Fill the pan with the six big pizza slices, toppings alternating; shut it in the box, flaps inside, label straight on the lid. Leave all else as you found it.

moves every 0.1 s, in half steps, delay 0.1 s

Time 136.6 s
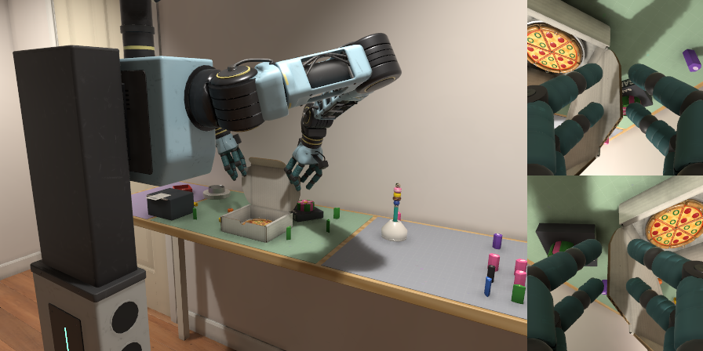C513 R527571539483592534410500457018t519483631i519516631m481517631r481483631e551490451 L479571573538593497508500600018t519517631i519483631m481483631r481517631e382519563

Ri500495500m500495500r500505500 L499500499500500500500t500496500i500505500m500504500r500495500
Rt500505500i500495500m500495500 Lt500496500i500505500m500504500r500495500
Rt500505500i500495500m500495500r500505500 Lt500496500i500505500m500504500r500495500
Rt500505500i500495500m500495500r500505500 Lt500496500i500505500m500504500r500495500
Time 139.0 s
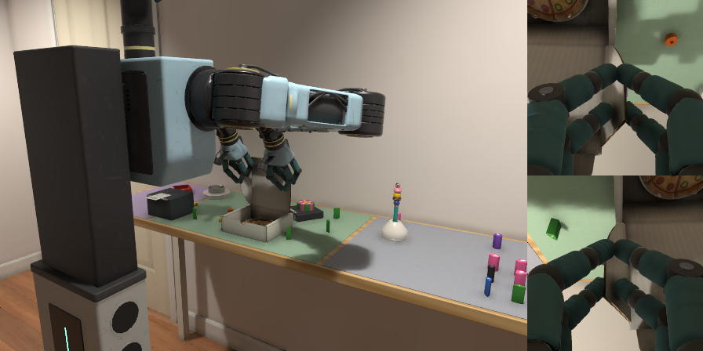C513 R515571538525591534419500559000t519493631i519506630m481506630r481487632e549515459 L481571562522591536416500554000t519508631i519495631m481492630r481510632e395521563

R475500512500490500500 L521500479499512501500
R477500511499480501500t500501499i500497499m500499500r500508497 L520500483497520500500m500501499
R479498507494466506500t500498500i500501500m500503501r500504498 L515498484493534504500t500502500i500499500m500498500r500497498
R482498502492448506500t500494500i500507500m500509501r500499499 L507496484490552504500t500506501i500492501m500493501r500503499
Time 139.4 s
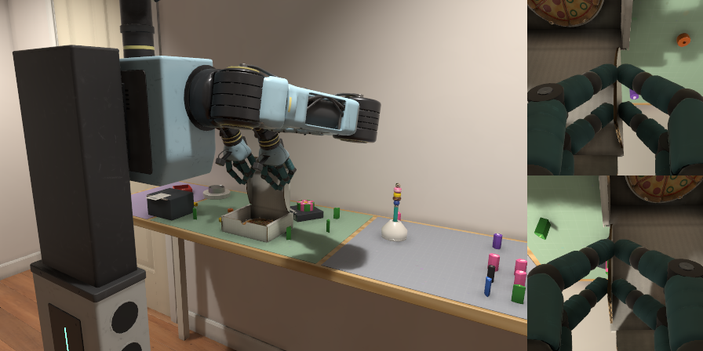C513 R511571540523591535416500554000t519493630i519506630m481504630r481488632e548518461 L485571558524591534419500559000t519508630i519495630m481493630r481510632e398521563

R493498493493430507500t500492501i500509501m500511502r500496500 L497496492490572504500t500507501i500490501m500491501r500506499
R507498487497414506500i500508501m500509501r500497499 L486498500493588501500t500506500
R517498486499402504500 L480498509496598499500t500503500i500495500r500500498
R524500484499394504500 L479500516496606499500
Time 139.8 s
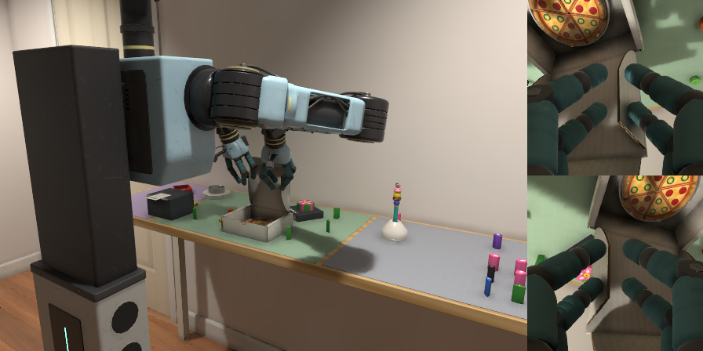C513 R510571539505593537402498517013t519485631i519514631m481514631r481481632e550517457 L484571557532593518449501586013t519515631i519486631m481485631r481519632e393520563

R528500488500388503500t500499500r500503499 L480498523496612499500r500496498
R532500493501384504500t500498500i500502500m500502500r500503499 L482498527496616499500t500502500i500498500m500498500r500497498
R531498497500382503500 L486498528497616500500r500497498
R531498500500382503500t500496500i500504500m500504500r500500499 L489498528499616499500t500504500i500496500m500496500r500499498
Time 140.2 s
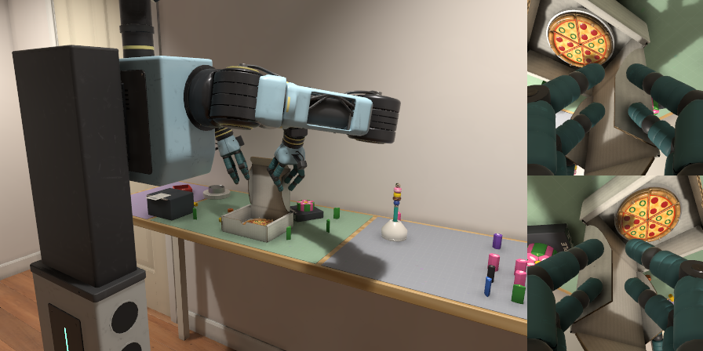C513 R515571537481593532410496456017t519483631i519516631m481516631r481481631e553517448 L481571561536593493509504600017t519517631i519484631m481483631r481520631e385519563

R528498500501384501500 L490498527499616499500m500497500r500499499
R530498501501388501500t500496500i500505500m500505500r500498499 L490498530499612499500t500504500i500495500m500496500r500501499
R537498505503392500500m500503500r500498500 L490498538499608499500r500502500
R545498511503400500500r500497500 L493498547501600499500
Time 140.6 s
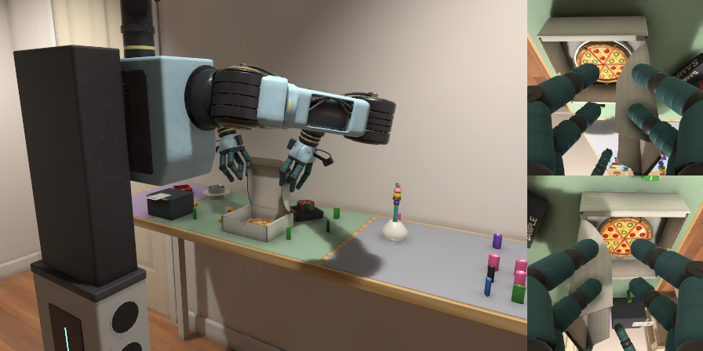C513 R521571537464593511461496408026t519479631i519521631m481521631r481480630e551518455 L479571567523593470572504569026t519521631i519479631m481479631r481520630e392519563

R548498519503412500500 L500498551501588499500i500499500r500503501
R545500528501430499500 L509498551501570499500
R537500534500452497500r500497501 L517500545500548500500
R521500535500474497500r500499501 L526500534r500501501
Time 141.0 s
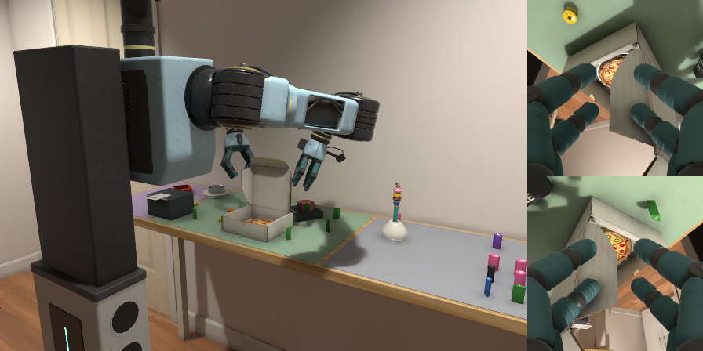C513 R529571541462592496503497400028t519478631i519522631m481522631r481478631e545517466 L480571575510592463594503533028t519522631i519478631m481478631r481522630e405518562

R502500530500500497500 L527500513503500500500r500500501
R482500521501520499500r500501500 L528500491503480500500
R468498513501532499500 L522498474503468500500
R460498503503540497500 L517498463501460499500
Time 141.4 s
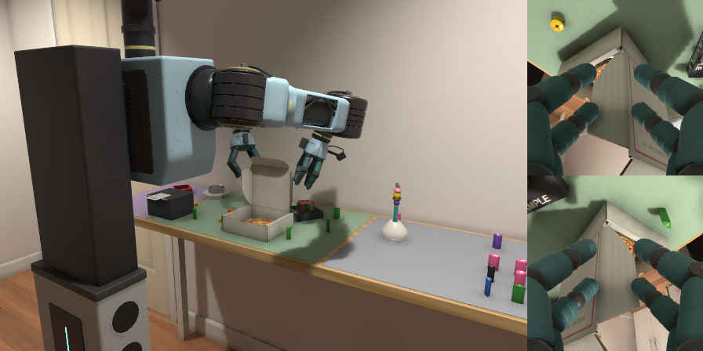C513 R527571546462592498498497400028t519478631i519522631m481522631r481477631e543517470 L485571576511593464593503538028t519522631i519478631m481478631r481522631e409518561

R459498493504544499500 L510498459503456497500
R463498489504542499500 L503498460501458496500
R473498490504530501500 L500498472501470496500
hold
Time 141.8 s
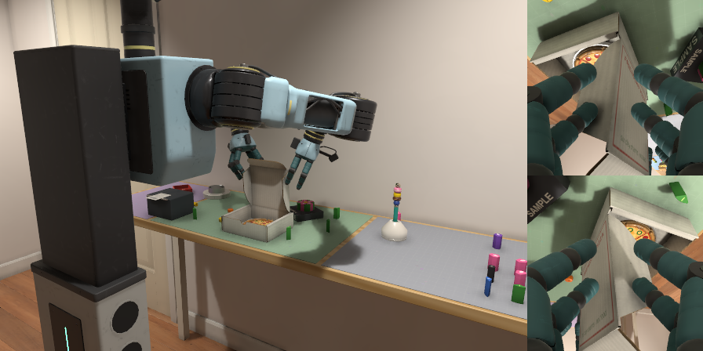C513 R522571545464593507477499403028t519478631i519522631m481523631r481478631e546517465 L486571571519593469583501556028t519522631i519478631m481477631r481522631e404519562

Lm500501500
hold
Rm500498499 Lm500502500
hold
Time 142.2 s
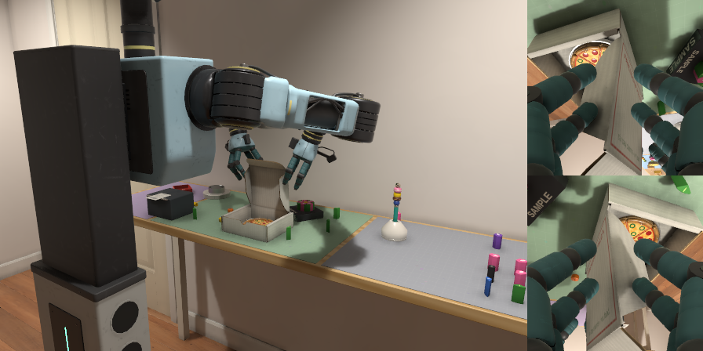C513 R521571545464593510473500404028t519478631i519522631m481523631r481478631e547518463 L486571570522593470580501560028t519522631i519478631m481477631r481522631e401519563

hold
R494500494501500499500 L497502492501500499500
R490504487504498499500e507496487 L493504484504500496500
R483508478508498497500 L486510475504500493500
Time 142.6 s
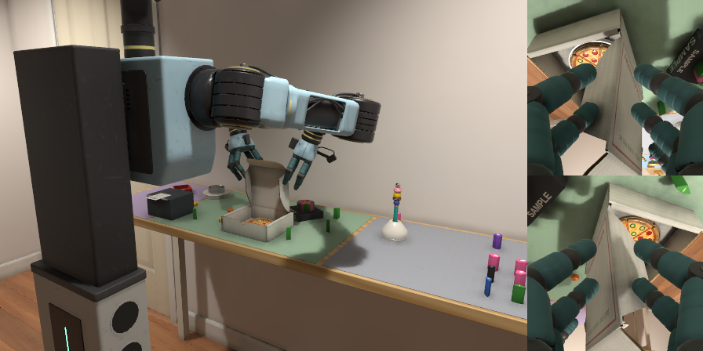C513 R521572544464593510473500404028t519478631i519522631m481523631r481478631e548518462 L486572569522593471580499560028t519522631i519478631m481478631r481522631e400519563

R476512468511498497500m500498500 L479514465507502490500
R471518461514498497500 L473520459508502489500
R471526458514500497500m500498500 L471526458508502489500
R473530459516500496500 L471532458510500487500
